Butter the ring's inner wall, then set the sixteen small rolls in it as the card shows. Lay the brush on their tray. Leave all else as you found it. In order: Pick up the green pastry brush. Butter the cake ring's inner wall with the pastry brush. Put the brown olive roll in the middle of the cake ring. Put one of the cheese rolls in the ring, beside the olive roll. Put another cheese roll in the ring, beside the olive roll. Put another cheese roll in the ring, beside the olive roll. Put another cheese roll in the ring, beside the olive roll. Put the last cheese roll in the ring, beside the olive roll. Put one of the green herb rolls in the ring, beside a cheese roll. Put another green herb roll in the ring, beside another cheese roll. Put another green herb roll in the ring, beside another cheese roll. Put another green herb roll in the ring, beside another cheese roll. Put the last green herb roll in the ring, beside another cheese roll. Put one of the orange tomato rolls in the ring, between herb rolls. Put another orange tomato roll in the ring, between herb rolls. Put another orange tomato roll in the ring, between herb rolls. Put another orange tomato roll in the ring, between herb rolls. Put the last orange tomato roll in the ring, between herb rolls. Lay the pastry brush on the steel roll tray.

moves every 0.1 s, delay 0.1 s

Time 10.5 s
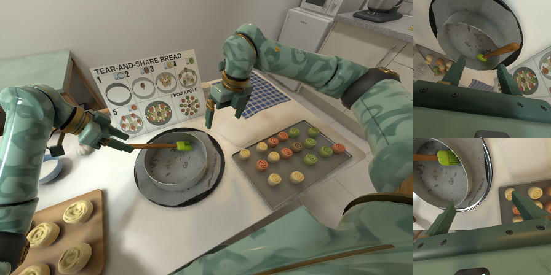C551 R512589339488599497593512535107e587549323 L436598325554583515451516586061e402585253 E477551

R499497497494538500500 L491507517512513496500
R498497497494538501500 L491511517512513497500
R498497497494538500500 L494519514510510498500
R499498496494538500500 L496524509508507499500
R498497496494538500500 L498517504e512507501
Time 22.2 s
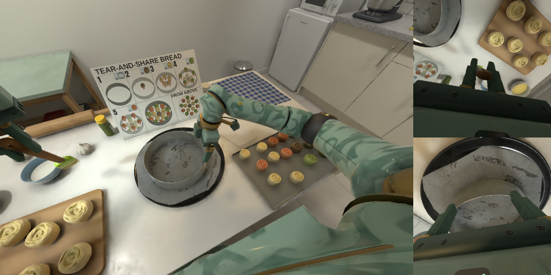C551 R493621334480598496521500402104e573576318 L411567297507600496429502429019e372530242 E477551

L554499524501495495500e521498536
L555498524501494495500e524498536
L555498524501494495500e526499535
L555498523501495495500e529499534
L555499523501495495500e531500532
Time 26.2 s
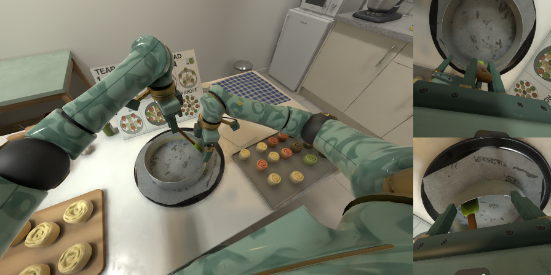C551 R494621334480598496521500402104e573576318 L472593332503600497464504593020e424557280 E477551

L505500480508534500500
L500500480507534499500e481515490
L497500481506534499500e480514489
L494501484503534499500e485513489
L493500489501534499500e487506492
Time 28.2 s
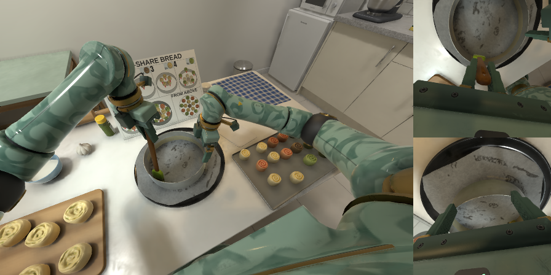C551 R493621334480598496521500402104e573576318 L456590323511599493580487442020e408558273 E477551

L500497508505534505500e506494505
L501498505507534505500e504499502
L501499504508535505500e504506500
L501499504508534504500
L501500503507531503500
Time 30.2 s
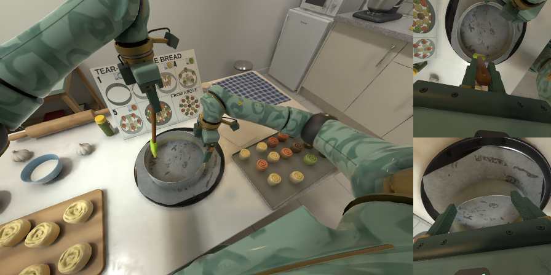C551 R493621334480598496521500402104e573576318 L463566331502600497554496416020e416532280 E477551

L464495489501482502500
L454498484502482503500
L448500481502483503500
L447501480502482504500
L446501480503482504500
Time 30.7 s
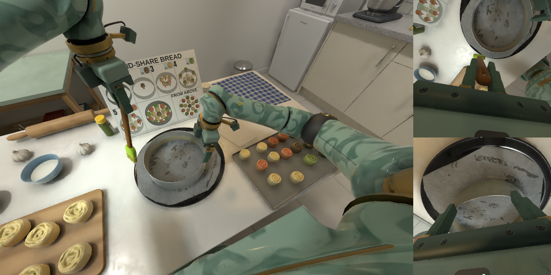C551 R493621334480598496521500402104e574576318 L441565324498600500579502439020e395529269 E477551

L446501480503482503500e464503468
L446501480503482503500e467503466
L446501481503482503500
L446500481504481503500
L446500480504481503500
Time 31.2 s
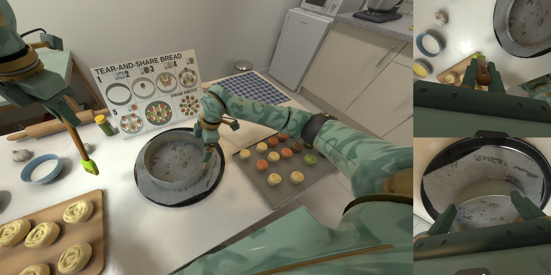C551 R493621334480598496521500402104e573576318 L412565313492600506595509470020e377530250 E477551

L446501480504482502500
L446501480504482502500
L446501480505482502500
L446500480505482502500
L446500480506482502500
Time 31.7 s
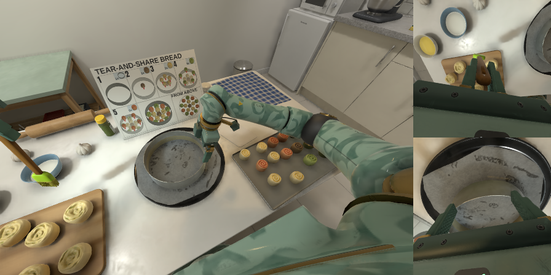C551 R493621334480598496521500402104e573576318 L382566303486598511599514506020e367533229 E477551

L447501481506482502500
L447500481506482502500
L447500480506482501500
L447500480506483501500
L447500480507483501500
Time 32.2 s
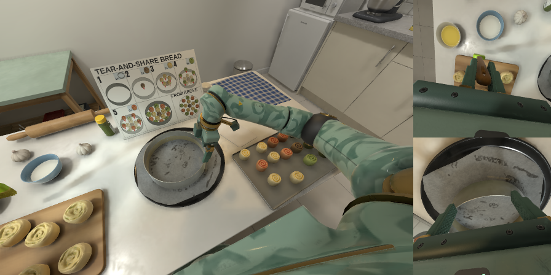C551 R493621334480598496521500402104e573576318 L353566292480597516591513540020e364536213 E477551

L449500481507483501500
L452500482506484500500
L462500486505487500500
L474500491504491501500
L486499496
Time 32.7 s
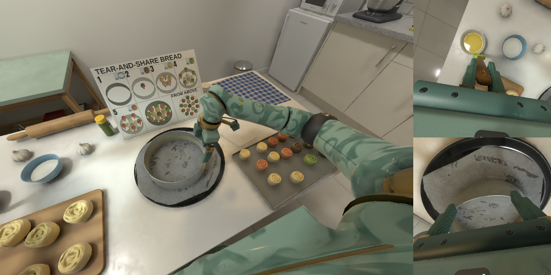C551 R494621334480598496521500402104e574576318 L328566283474595520576507565020e363537206 E477551

L496500499501499501500
hold
hold
hold
hold
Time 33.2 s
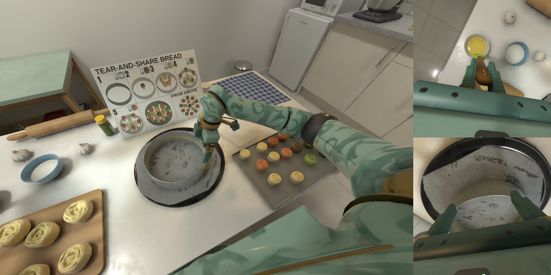C551 R493621334480598496521500402104e573576318 L325566282473594521574506567020e363537206 E477551

L501499502500500499500
hold
hold
hold
L490510500502500504500
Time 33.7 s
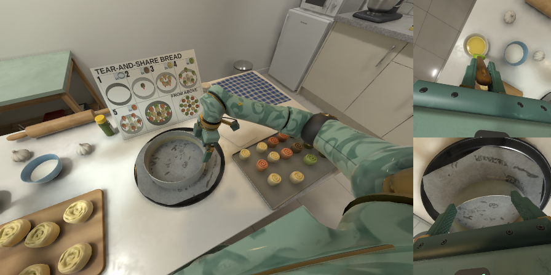C551 R493621334480598496521500402104e573576318 L326566283474594521574506567020e363537206 E477551

L481521501503500508500
L484531501503500506500
L492536501
L496536501
L498531500
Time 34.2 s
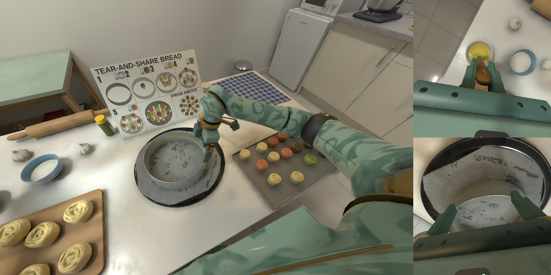C551 R493621334480598496521500402104e573576318 L320581283467591525574508567020e364542203 E477551

L498518497499501500500
L498505494
hold
hold
hold
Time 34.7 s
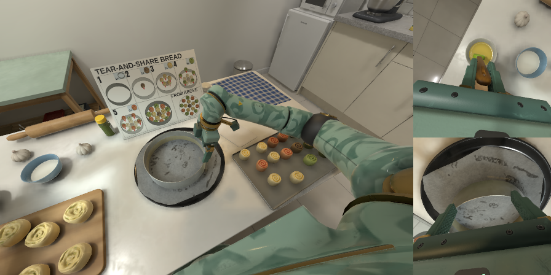C551 R493621334480598496521500402104e573576318 L319587282467591524574509566020e364543201 E477551

L502480501
L504460502500500501500
L509452504500502501500
L516456508499504501500
L529469512496509502500
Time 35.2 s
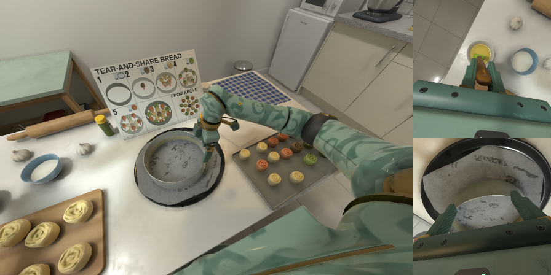C551 R493621334480598496521500402104e573576318 L321571283467591525576510565020e363539204 E477551

L542483516493514502500e500494510
L548494517492516501500e500495512
L550499518491517500500e500496516
L550501518491517500500
L550501518492518499500
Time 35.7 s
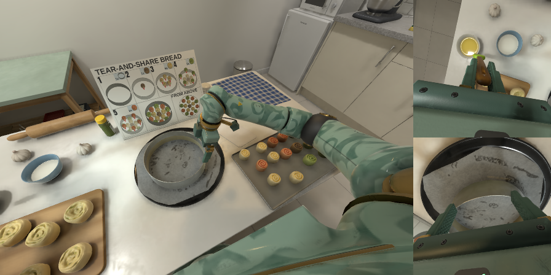C551 R493621334480598496521500402104e573576318 L344565291470593522589519541020e363537211 E477551

L550500518492518499500
L551500517492518500500
L551501518493518500500
L550501518493518499500
L550500517493518499500
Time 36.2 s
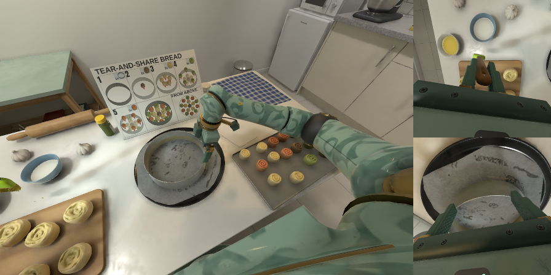C551 R493621334480598496521500402104e573576318 L371565299477596517597522506020e366535225 E477551

L550500517494518499500
L550500517494518499500
L549500517494518498500
L549501517495518498500
L549501517495518498500
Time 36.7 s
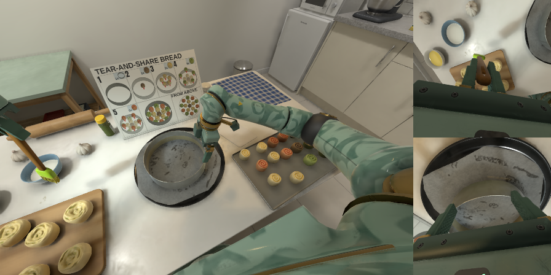C551 R493621334480598496521500402104e573576318 L398565308484598512594519471020e373532243 E477551

L550500517495519498500
L550499517495519498500
L549500517496518498500
L549501517496518498500
L549501517496518498500
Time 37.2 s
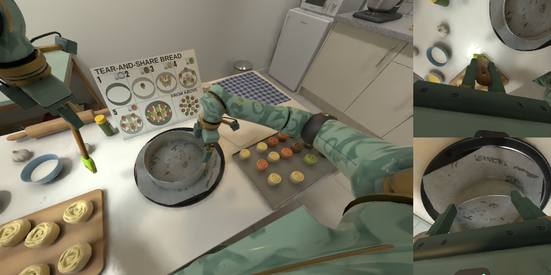C551 R493621334480598496521500402104e573576318 L425565316490599508578512439020e386530262 E477551

L549500517497519497500
L549500517497519497500
L549500516497518497500
L547500516498518497500
L543502515499517497500
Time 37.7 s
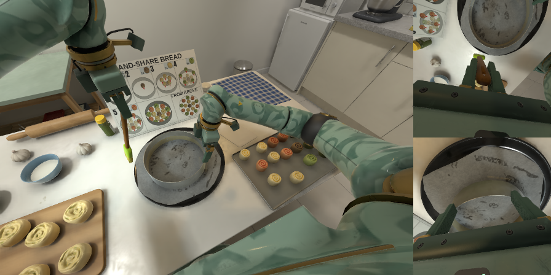C551 R493621334480598496521500402104e573576318 L452566325497600502552504415020e406532276 E477551

L531508512500517498500
L518515508501518498500
L503522503502519499500e504533500
L490527499503518500500
L485527497503515501500
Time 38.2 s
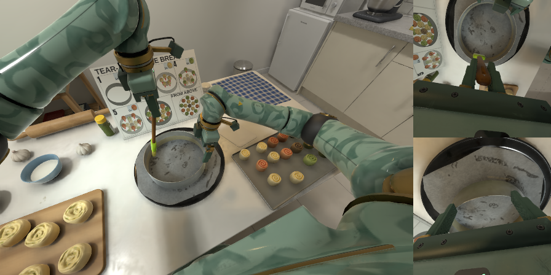C551 R493621334480598496521500402104e573576318 L463573329501600504520503402020e413546279 E477551

L485523497502512501500
L491514498501507501500
hold
L500500500500500500500
hold
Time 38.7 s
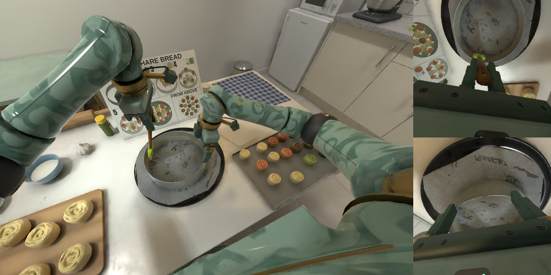C551 R493621334480598496521500402104e573576318 L458581328501600507506507400020e410553276 E477551

L499500500
L495501500500498501500
L491502500499495502500
L493501499497487502500
L496501498494479501500
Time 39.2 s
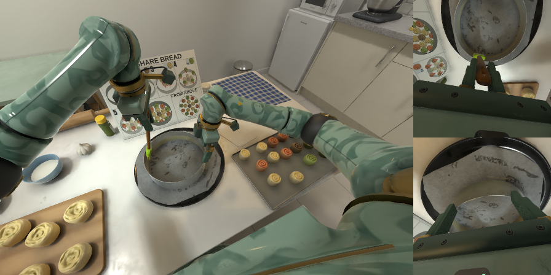C551 R493621334480598496521500402104e573576318 L456582328500600506509506401020e409553276 E477551

L498500497493472500500
L498500496492468500500
L498501496491467499500
L498501495491466498500
L501501491494466498500
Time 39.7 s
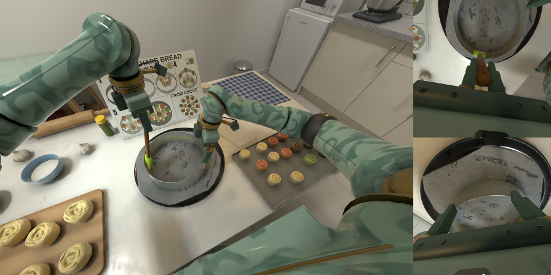C551 R493621334480598496521500402104e573576318 L454583326502600491563492422020e407543277 E477551

L505501488496467500500
L509501488496467501500
L511501490496467501500
L512501491495467501500
L513501493495467500500
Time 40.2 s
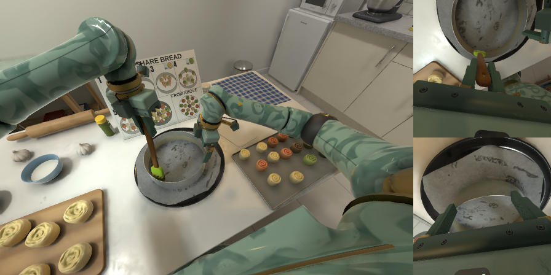C551 R493621334480598496521500402104e573576318 L458583320509599487596488476020e404538275 E477551

L513502496495467500500
L513502498495466499500
L512502500495467498500
L512501501495467498500
L511501502495467497500
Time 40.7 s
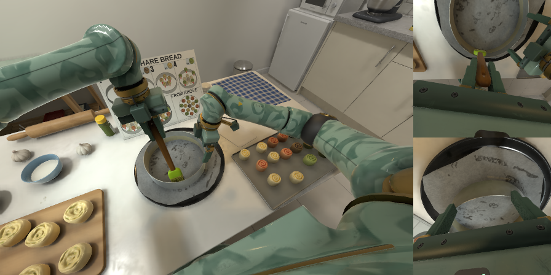C551 R493621334480598496521500402104e573576318 L465584318518598487592488538020e403534275 E477551

L511502503496467496500
L509502504497467496500
L508501505497467496500
L508501506498466496500
L508501507498466497500
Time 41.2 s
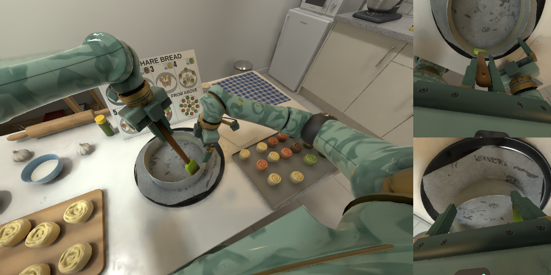C551 R493621334480598496521500402104e573576318 L470585320529596497550488586020e401533273 E477551

L507500512495467497500
L506499517493467497500
L503499519492466497500
L500499520492466497500
L495500519492466496500
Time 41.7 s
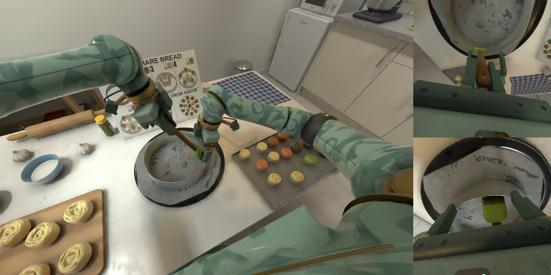C551 R493621334480598496521500402104e573576318 L473586328531595505488498599020e404529275 E477551

L492500518493466496500
L489499515494466496500
L488499512495466496500
L488499508498466497500e493486494
L490498504500467499500e496479494
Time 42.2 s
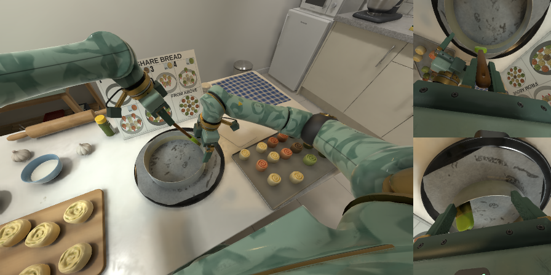C551 R493621334480598496521500402104e573576318 L468586336531594514431512571020e403524274 E477551

L490497502500467500500e499476494
L490497501499466500500
L490498500498466500500
L489497499498466500500
L489497498498466500500
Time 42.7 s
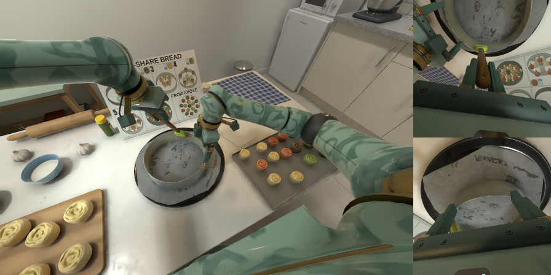C551 R493621335480598496521500402104e573576318 L462585337517595527402513516020e405512271 E477551

L489497496498467500500
L489497495498467499500e514476496
L489498493498466499500e517477497
L490498490498466499500e518477496
L491498488498466499500
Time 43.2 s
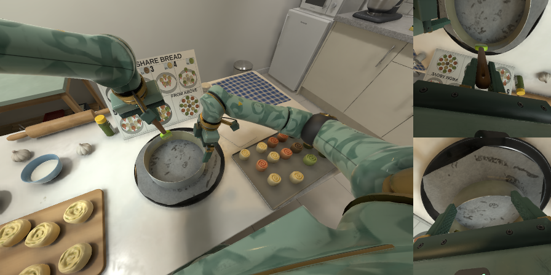C551 R493621334480598496521500402104e573576318 L456583334499596528412513454020e413499269 E477551

L493498487499466499500
L495499486499466499500e516486497
L498498486498466500500e514491499
L500498487497469500500e518492501
L501499493498480500500
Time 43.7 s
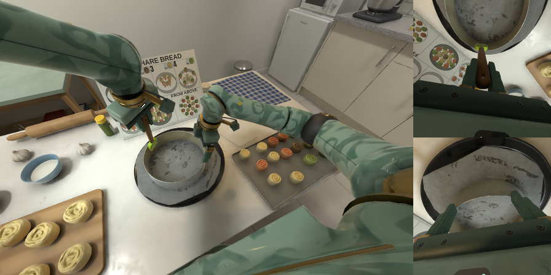C551 R493621334480598496521500402104e573576318 L453582326485597519457511410020e422492268 E477551

hold
hold
L499500500500500501500
hold
L501499501500503501500
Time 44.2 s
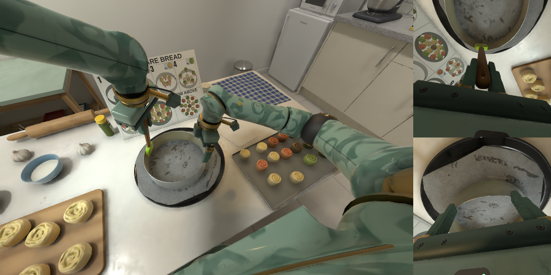C551 R493621334480598496521500402104e573576318 L453582325483597517468510406020e423491268 E477551

L502498501502509501500
L504498504503517501500
L505499508502524501500
L505501511501528501500
L504502512501531502500
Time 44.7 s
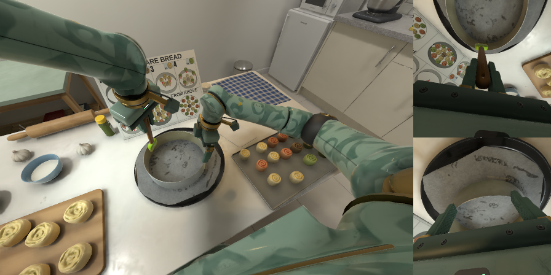C551 R493621334480598496521500402104e573576318 L455582327487596524442512420020e418494268 E477551

L505501511502532502500
L506501510502532502500
L507501510503531502500
L507502509503531501500
L508502506503532501500
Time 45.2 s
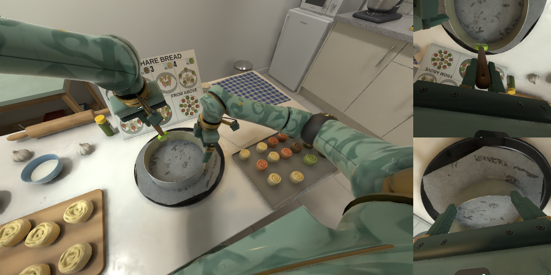C551 R493621334480598496521500402104e573576318 L459583333501595531406512467020e408504269 E477551

L508502505504532501500
L508502504504532500500
L508502503503532500500
L508502502503532500500
L507502502503532499500
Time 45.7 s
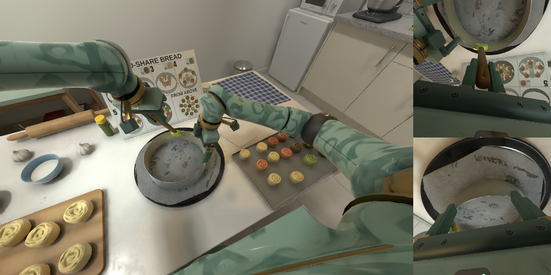C551 R493621334480598496521500402104e573576318 L463584335520593530405512527020e400517270 E477551

L507502502502532499500
L508502502502532499500
L511502500503532500500
L513501497504532502500e507511506
L514500493505532503500
